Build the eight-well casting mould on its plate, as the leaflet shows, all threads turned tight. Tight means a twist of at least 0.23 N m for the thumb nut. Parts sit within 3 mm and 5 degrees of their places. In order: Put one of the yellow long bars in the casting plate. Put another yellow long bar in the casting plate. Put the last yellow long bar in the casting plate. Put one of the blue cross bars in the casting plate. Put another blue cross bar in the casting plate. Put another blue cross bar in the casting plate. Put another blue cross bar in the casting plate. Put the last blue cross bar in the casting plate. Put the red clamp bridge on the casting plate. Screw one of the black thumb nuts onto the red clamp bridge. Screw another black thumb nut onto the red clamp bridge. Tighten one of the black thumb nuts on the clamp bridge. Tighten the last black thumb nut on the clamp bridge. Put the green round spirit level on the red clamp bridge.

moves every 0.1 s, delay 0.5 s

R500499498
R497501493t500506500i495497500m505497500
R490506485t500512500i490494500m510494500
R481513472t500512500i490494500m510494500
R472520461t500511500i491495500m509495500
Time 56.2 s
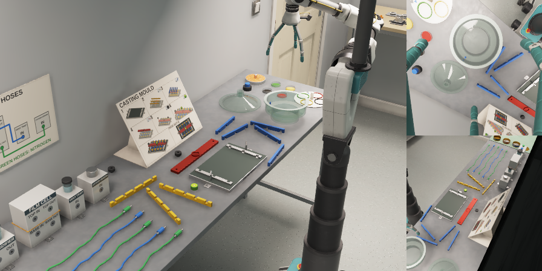C530 R600737852500600500453500412175t500404700i583548700m417548700e684697834

R465524453500501500500t500511500i490495500m510495500
R462527449t500511500i491495500m509495500
R461528447t500511500i491495500m509495500
R461528447500501501500t500511500i491494500m509494500
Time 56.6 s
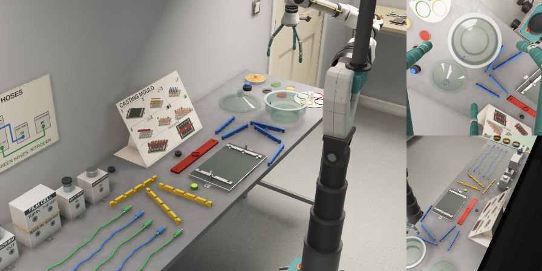C530 R598739848500600500453500412156t500416700i573542700m427542700e683697835

R461528447t500511500i491494500m509494500
R461528447500501501500t500511500i490494500m510494500e458515506
R462529447500501500500t500511500i490495500m510495500e456516505
R461528447t500511500i490495500m510495500
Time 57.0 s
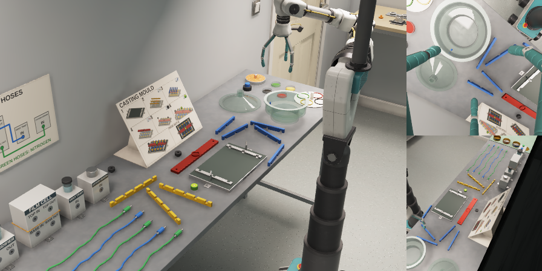C530 R586748833501600500452500412128t500431700i561536700m439536700e673701838

R462528447500502500500t500512500i490494500m510494500
R462528447t500512500i490494500m510494500
R462529448t500512500i490494500m510494500
R462530448499501501500t500512500i489494500m511494500
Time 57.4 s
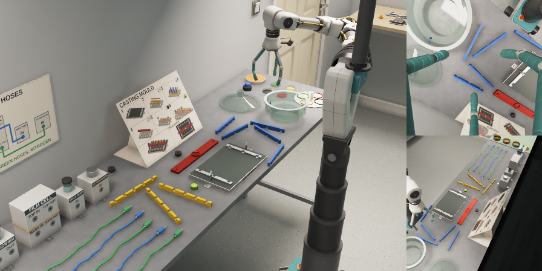C530 R573757816500600501451501413098t500446700i549528700m451528700e658706840

R464533451t500512500i489494500m511494500
R466536454500501501500t500506500i491495500m509495500
R473535463t500503500
R482533474t500504499i496498499m504498499
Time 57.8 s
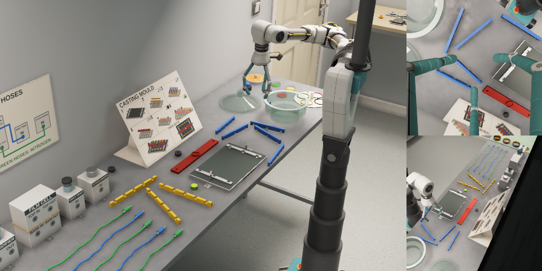C530 R561767799501600501450501414067t500462700i536521700m464521700e639713839

R491523486t500501500i499499500m501499500
R498513493
R500504497
hold
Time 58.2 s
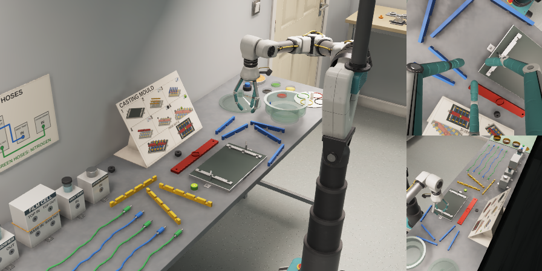C530 R549779784501600500449501414042t500473700i524514700m476514700e623722834

hold
hold
hold
hold
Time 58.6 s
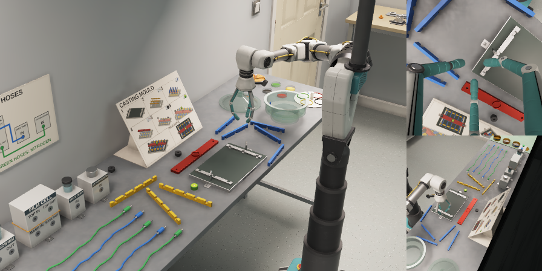C530 R547785781500600500449500414040t500474700i523513700m477513700e620726833

R501498497
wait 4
B500503500
B500509500
B501518500
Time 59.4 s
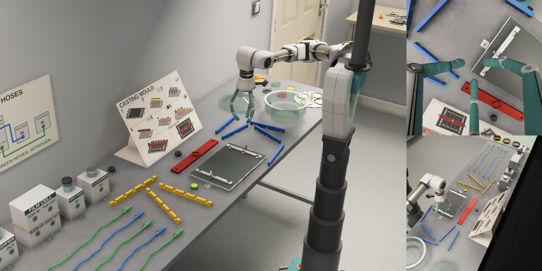C530 R547785780500600500449500414040t500474700i523513700m477513700e620726833

B501529500
B502539500
B502547499
B502553499
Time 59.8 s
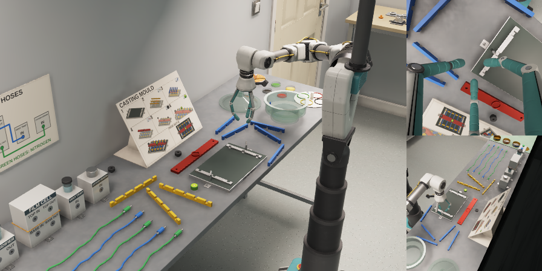C530 R547785780500600500449500414040t500474700i523513700m477513700e619726831

B502559499
B503564500
B503569500
B503572500
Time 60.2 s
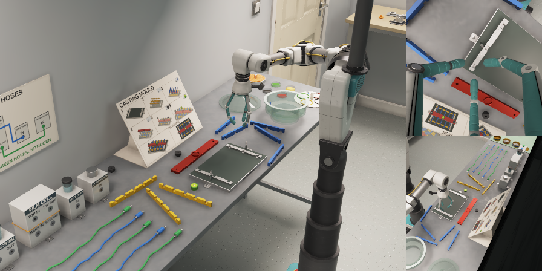C530 R539785767500600500449500414040t500474700i523513700m477513700e610726818

B503573499
B503573499
B502573500
B502571500
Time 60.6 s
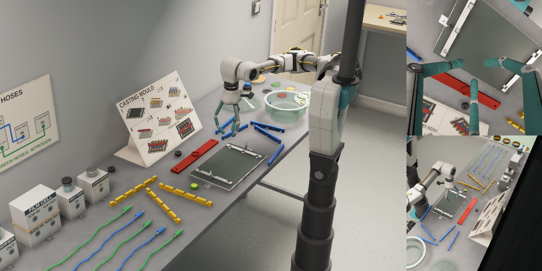C530 R526785744500600500449500414040t500474700i523513700m477513700e598726796

B503567500
B503562499
B502556499
B502549500
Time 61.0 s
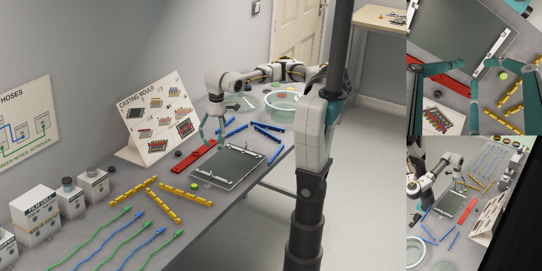C530 R511785718500600500448500414040t500474700i523513700m477513700e584726770

B502541500
B501532500
B501523500
B500513500
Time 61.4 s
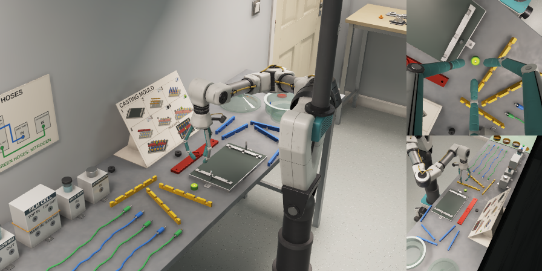C530 R497785696500600501448501414040t500474700i523513700m477513700e572726748

hold
hold
hold
hold
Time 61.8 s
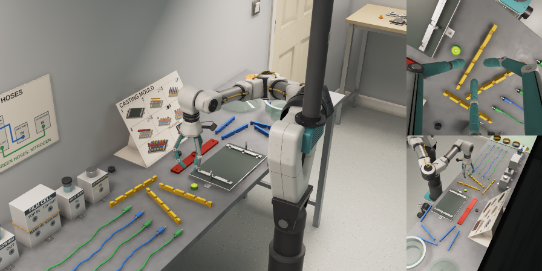C530 R490785683500600501448501414040t500474700i523513700m477513700e565726736

hold
R499498496500500500500
hold
hold
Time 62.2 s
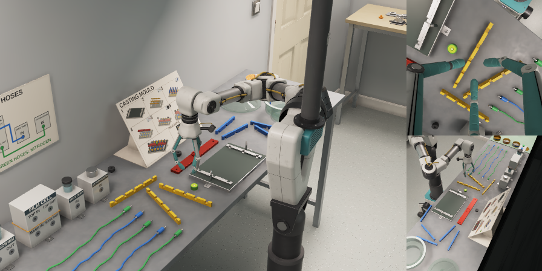C530 R490785683500600500448500414040t500474700i523513700m477513700e565726735

hold
hold
R500509499
R500520498
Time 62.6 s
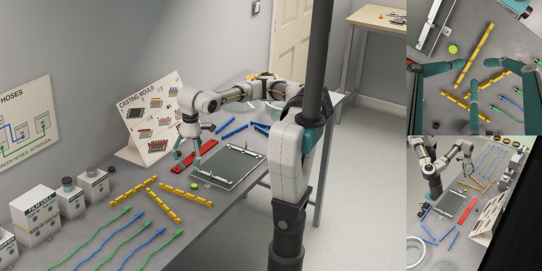C530 R490785683500600500448500414040t500474700i523513700m477513700e564726735

R500537498
R499547498
R500552499
R500548499
R501539499
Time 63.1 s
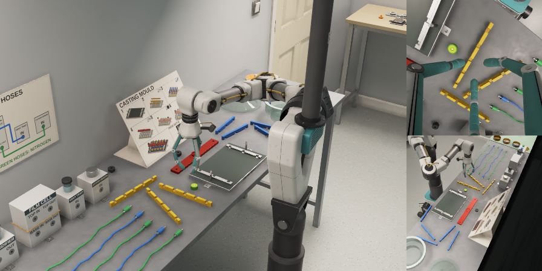C530 R490786683500600500448500414040t500474700i523513700m477513700e564727735

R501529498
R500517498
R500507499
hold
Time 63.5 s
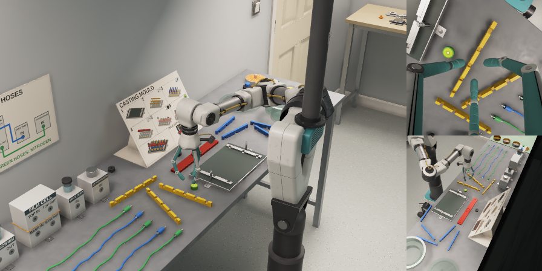C530 R490801683500600500448500414040t500474700i523513700m477513700e566734733

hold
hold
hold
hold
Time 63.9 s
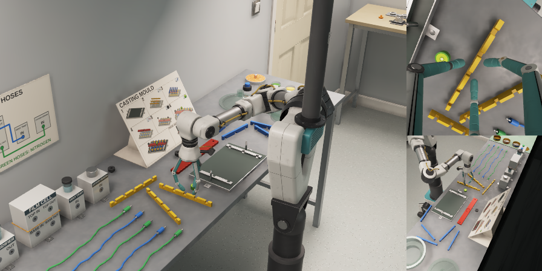C530 R490811683500600500448500414040t500474700i523513700m477513700e567737732

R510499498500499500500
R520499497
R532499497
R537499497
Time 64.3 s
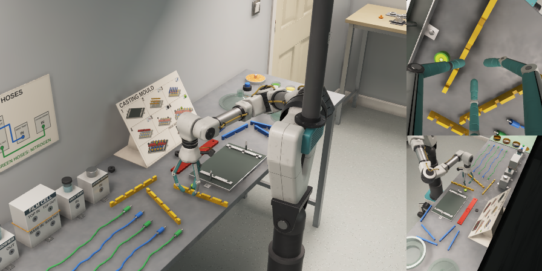C530 R490811683500600500448500414040t500474700i523513700m477513700e567737732

R535499497
R528500497
R517499498
hold
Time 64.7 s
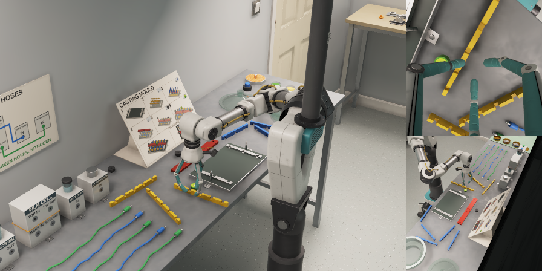C530 R495811683500600500449500414040t500474700i523513700m477513700e571737733

hold
hold
hold
R500506499
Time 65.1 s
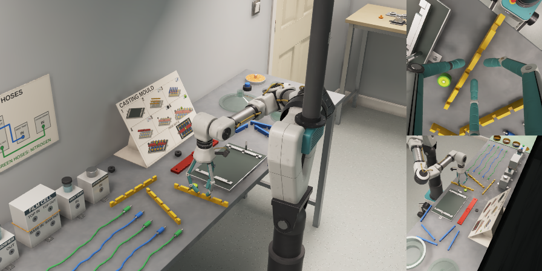C530 R505811682500600500449500414040t500474700i523513700m477513700e579736735

R500514499
R501518499
R500517499
hold
hold
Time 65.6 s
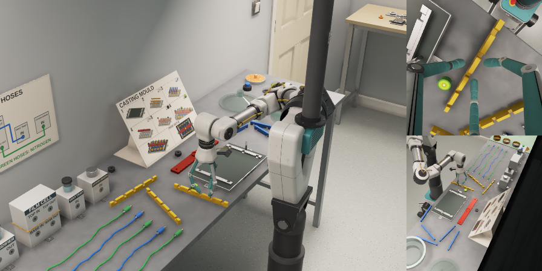C530 R505811682500600500449500414040t500474700i523513700m477513700e580736735

R500501498
hold
hold
hold
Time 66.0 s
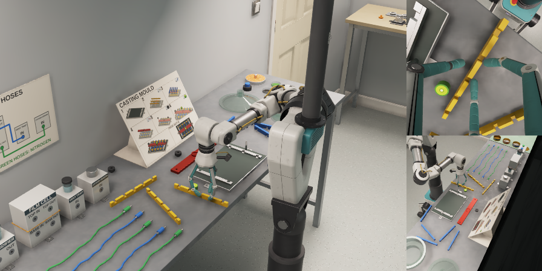C530 R505817683500600500449500414040t500474700i523513700m477513700e580739734

Rt500510501i492496500m508496500
hold
Rt500512500
Rt500511499
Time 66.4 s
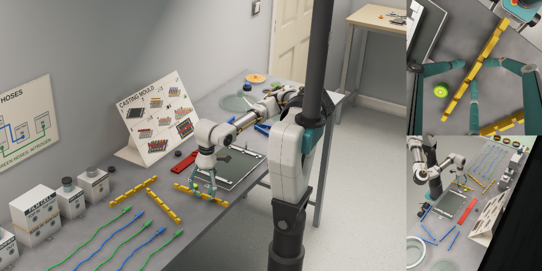C530 R505818682500600500449500414040t500474700i523513700m477513700e580739734

hold
Rt500508499
Rt500511497i501498499m500498499
Rt500513496i501496499m500496499
Rt500513495i501493498m500493498
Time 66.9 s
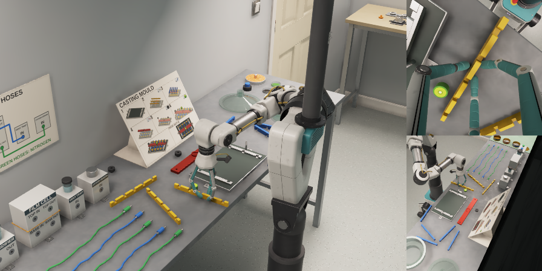C530 R505818682500600500449500414020t500487700i515509700m485509700e580739734

Rt500513494i500490498m500490498
Ri500488498m500488498
Rt500513494i499485499m500486498
hold
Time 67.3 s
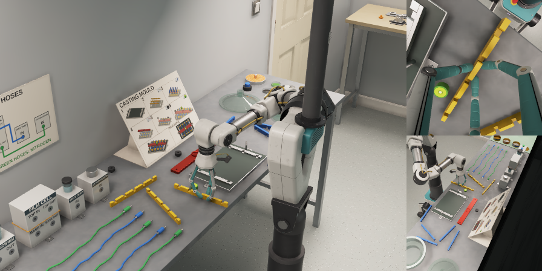C530 R505818682500600500449500414018t500493700i516512700m485512700e580739734

hold
R501487499
R502473501
R504457509e506475510
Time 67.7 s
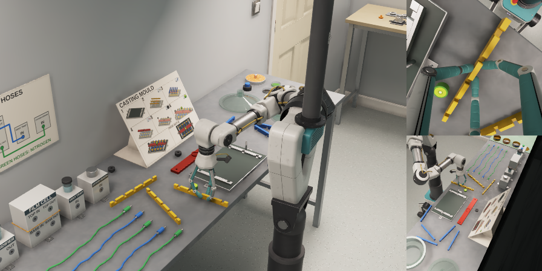C530 R505818682500600500449500414017t500492700i516510699m484510699e580739734

R509449519501500499500
R515451535
R521461546
R525474555
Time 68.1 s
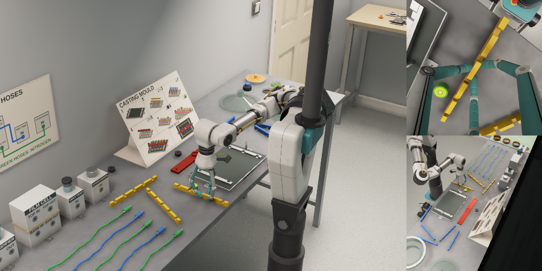C530 R505816682500600500449500414017t500491700i515508700m484508699e580738734

R526485556500502499500
R522492548500509499500
R517497538501518499500
R512499528501527499500
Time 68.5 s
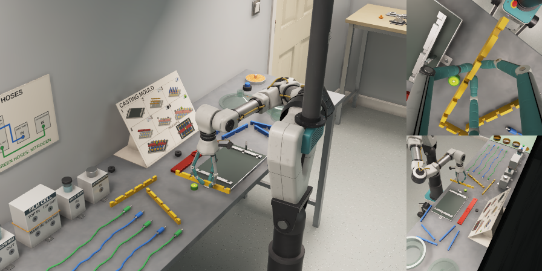C530 R508801690500600501449501414017t500491700i515508700m484508699e587727739

R510500522502532499500
R510500519502534500500
R509500518502535500500
R509500518501535500500
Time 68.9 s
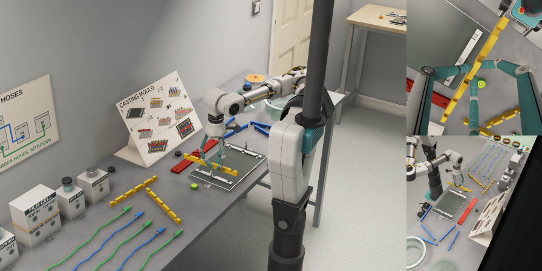C530 R516796708501600500445501417017t500491700i515508700m484508699e601719741

R509501518501535500500
R509503518501535500500
R509504518502535500500
R508505517502535500500
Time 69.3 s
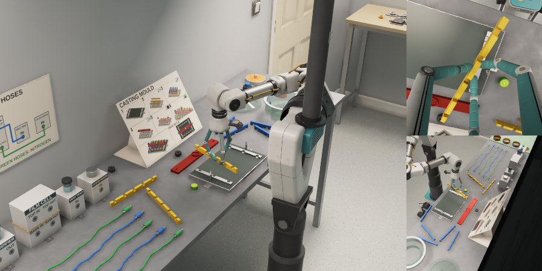C530 R519797716502600501419502441017t500491700i515508700m484508699e606718740

R508506517502535500500
R508509516502536500500e510494499
R507511515502536500500
R506513513502535501500
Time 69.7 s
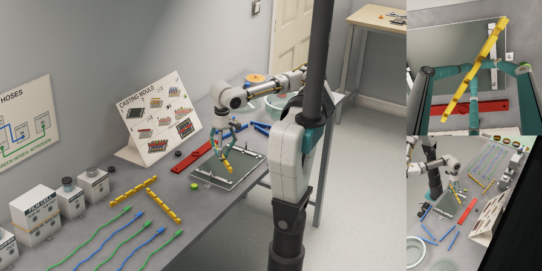C530 R522798723503600501403503477017t500491700i515508700m484508699e610716740

R505516510501534501500
R504519507501527501500
R503520504501519500500
R502515501501510500500
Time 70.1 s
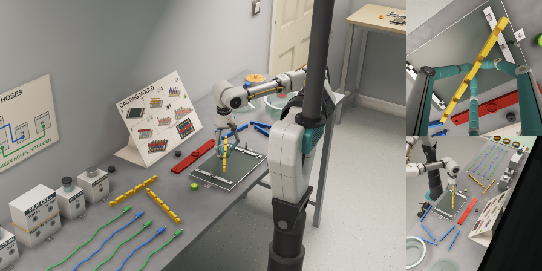C530 R525801729504600502402503518017t500491700i515508700m484508699e612715740

hold
hold
hold
hold
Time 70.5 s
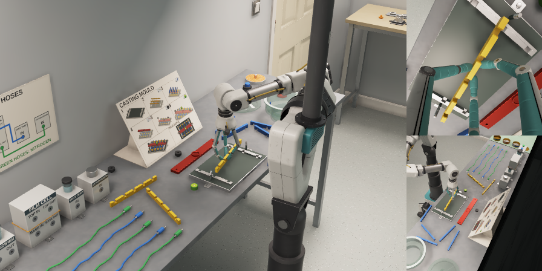C530 R526806733504600502414502552017t500491700i515508700m484508699e613716739

hold
R500498498
hold
R499498497
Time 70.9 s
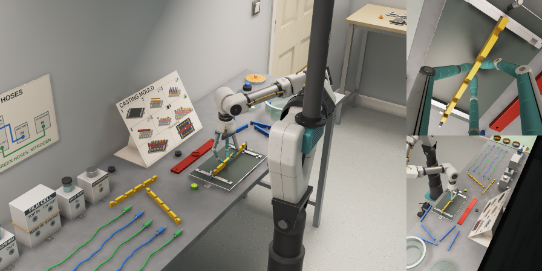C530 R526809733504600502418502557017t500491700i515508700m484508699e613717739

hold
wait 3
R500500499499500501500
R500502500
R500505500
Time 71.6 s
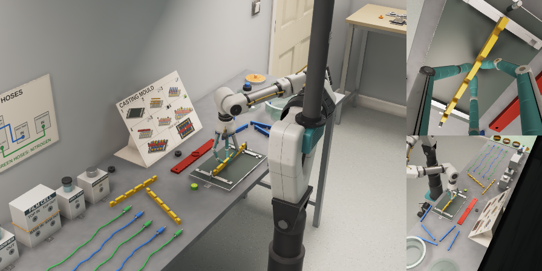C530 R526809733504600502418502557017t500491700i515508700m484508699e613717739

R500506499
R500505497
R499502497
R500501497500500501500
R500502498499500502500
R501503499498500502500
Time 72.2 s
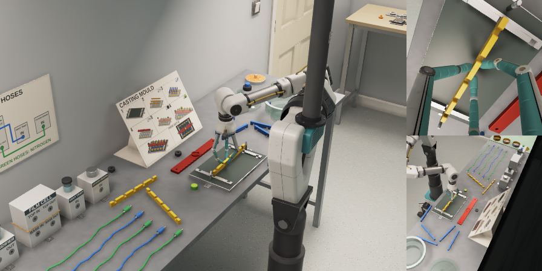C530 R526811733503600501418502557017t500491700i515508700m484508699e613717739

R501504499498500502500
R500503499
R500503499499500501500
hold
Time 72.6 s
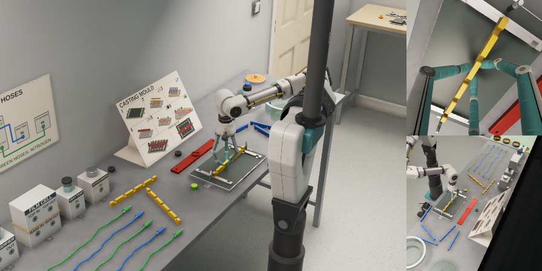C530 R526812733502600501418502557017t500490700i515508700m484508699e613718739

hold
hold
Rt500503500i500501500m500501501
Rt500501500m500501500
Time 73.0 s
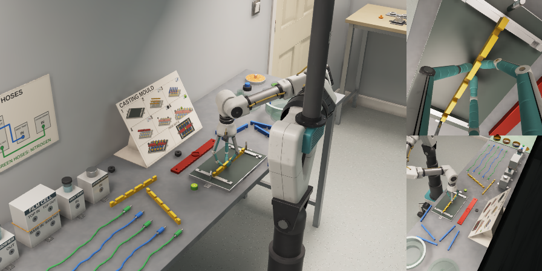C530 R526814733500600499418501557017t500490700i515508700m484508699e614718739

R501499498t500500499i501500500
R500496498t500499499m498499499
R499486497t500498500i502500500m497500500
R496473494t500498500i503500500m497500500
R487463483501496500500t500493500i505502500m495502500
R476459470501491500500t500486499i509505499m491506500
